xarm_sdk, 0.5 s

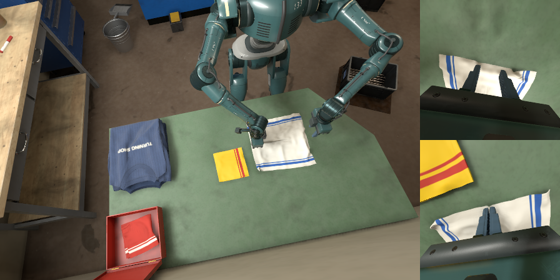R 500 -151 818, 1 0 -100, -100 5 -1, 2. L 504 130 874, 0 0 -100, 100 -6 0, 41. Base. Camera 876 -348 1843, -39 -2 -92, 14 99 -8
right.set_servo_cartesian([499.6, -151.1, 818.1, -179.5, 0.0, -93.1])
right.set_gripper_position(17)
left.set_servo_cartesian([504.1, 130.4, 873.9, 180.0, -0.2, 86.7])
left.set_gripper_position(315)
base.move(0.0, 0.0, 0.0)

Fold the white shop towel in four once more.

right.set_servo_cartesian([499.7, -151.1, 818.1, -179.4, 0.0, -93.1])
right.set_gripper_position(0)
left.set_servo_cartesian([505.8, 111.1, 833.2, 179.9, -0.2, 86.9])
base.move(0.0, -0.1, 0.0)
